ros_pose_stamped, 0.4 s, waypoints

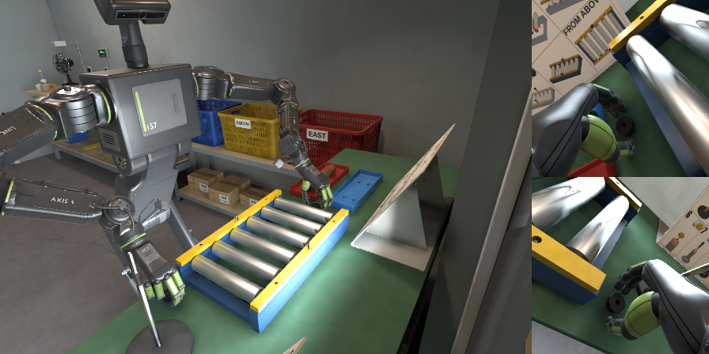R 381 -268 21, 0 1 -100, 100 0 0, 44, tips 15 17 124, 24 76 125, 6 76 125, -10 40 66, -22 39 59. L 477 266 22, 1 1 -100, -100 -2 -1, 43, tips 15 -18 124, 24 -76 125, 7 -77 126, -10 -40 66, -21 -39 60. Base. Camera 916 -529 562, -57 70 -43, 79 61 -6
right_pose: {position: {x: 0.3807, y: -0.2681, z: 0.0211}, orientation: {x: -0.707, y: -0.707, z: -0.002, w: 0.004}}
right_gripper: {position: 0.0438}
right_thumb: {thumb_x: 0.0150, thumb_y: 0.0175, thumb_z: 0.1243}
right_index: {index_x: 0.0239, index_y: 0.0764, index_z: 0.1254}
right_middle: {middle_x: 0.0060, middle_y: 0.0762, middle_z: 0.1253}
right_ring: {ring_x: -0.0098, ring_y: 0.0400, ring_z: 0.0662}
right_little: {little_x: -0.0215, little_y: 0.0387, little_z: 0.0595}
left_pose: {position: {x: 0.4772, y: 0.2657, z: 0.0221}, orientation: {x: -0.714, y: 0.700, z: 0.001, w: 0.005}}
left_gripper: {position: 0.0435}
left_thumb: {thumb_x: 0.0152, thumb_y: -0.0179, thumb_z: 0.1239}
left_index: {index_x: 0.0237, index_y: -0.0762, index_z: 0.1251}
left_middle: {middle_x: 0.0065, middle_y: -0.0765, middle_z: 0.1255}
left_ring: {ring_x: -0.0100, ring_y: -0.0401, ring_z: 0.0662}
left_little: {little_x: -0.0214, little_y: -0.0389, little_z: 0.0599}
base: {forward: 0.0000, left: 0.0000, turn_left: 0.000}

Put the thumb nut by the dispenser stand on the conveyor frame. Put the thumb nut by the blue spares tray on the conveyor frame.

right_pose: {position: {x: 0.3811, y: -0.2674, z: 0.0208}, orientation: {x: -0.707, y: -0.707, z: -0.002, w: 0.004}}
right_gripper: {position: 0.0322}
right_thumb: {thumb_x: 0.0150, thumb_y: 0.0235, thumb_z: 0.1243}
right_index: {index_x: 0.0239, index_y: 0.0704, index_z: 0.1254}
right_middle: {middle_x: 0.0060, middle_y: 0.0701, middle_z: 0.1253}
right_ring: {ring_x: -0.0099, ring_y: 0.0404, ring_z: 0.0661}
right_little: {little_x: -0.0213, little_y: 0.0387, little_z: 0.0595}
left_pose: {position: {x: 0.4772, y: 0.2654, z: 0.0222}, orientation: {x: -0.714, y: 0.701, z: 0.000, w: 0.004}}
left_gripper: {position: 0.0337}
left_thumb: {thumb_x: 0.0152, thumb_y: -0.0219, thumb_z: 0.1239}
left_index: {index_x: 0.0237, index_y: -0.0722, index_z: 0.1251}
left_middle: {middle_x: 0.0065, middle_y: -0.0705, middle_z: 0.1245}
left_ring: {ring_x: -0.0099, ring_y: -0.0405, ring_z: 0.0655}
left_little: {little_x: -0.0213, little_y: -0.0389, little_z: 0.0600}
base: {forward: -0.0001, left: -0.0001, turn_left: 0.000}
